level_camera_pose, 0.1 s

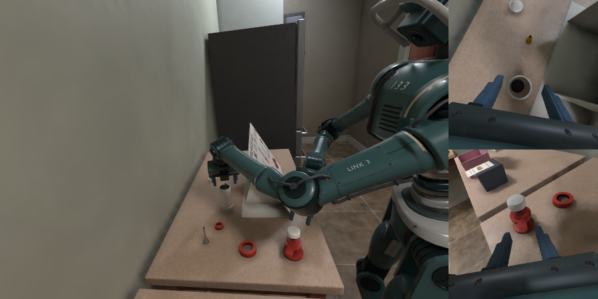R 196 482 569, -47 52 -72, -84 0 55, 42. L -40 430 757, -3 87 49, 100 0 6, 70. Base. Camera 555, -4 36 93, 100 10 0
R549621392453552428416500555042 L490607439497587549600500506070 B500500500

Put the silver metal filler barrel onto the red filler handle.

R547624389455552427415500552038 L489612439497587549600500506066
